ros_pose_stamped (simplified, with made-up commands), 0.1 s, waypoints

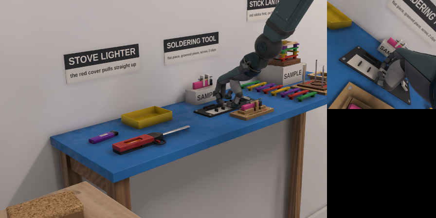R 558 229 3, 2 14 -99, 97 23 6, 4, tips 17 32 106, 18 59 108, 7 44 71. Base. Camera -535 919 391, 88 -39 -29, -41 -91 -4
pose: {position: {x: 0.5576, y: 0.2291, z: 0.0025}, orientation: {x: -0.618, y: -0.783, z: -0.062, w: 0.034}}
gripper: {position: 0.0040}
thumb: {thumb_x: 0.0175, thumb_y: 0.0323, thumb_z: 0.1060}
index: {index_x: 0.0182, index_y: 0.0589, index_z: 0.1076}
middle: {middle_x: 0.0065, middle_y: 0.0437, middle_z: 0.0712}
base: {forward: 0.0000, left: 0.0000, turn_left: 0.000}

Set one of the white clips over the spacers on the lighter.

pose: {position: {x: 0.5576, y: 0.2291, z: 0.0125}, orientation: {x: -0.618, y: -0.783, z: -0.063, w: 0.034}}
gripper: {position: 0.0012}
thumb: {thumb_x: 0.0185, thumb_y: 0.0344, thumb_z: 0.1050}
index: {index_x: 0.0182, index_y: 0.0564, index_z: 0.1067}
middle: {middle_x: 0.0065, middle_y: 0.0438, middle_z: 0.0672}
base: {forward: -0.0005, left: 0.0000, turn_left: 0.000}
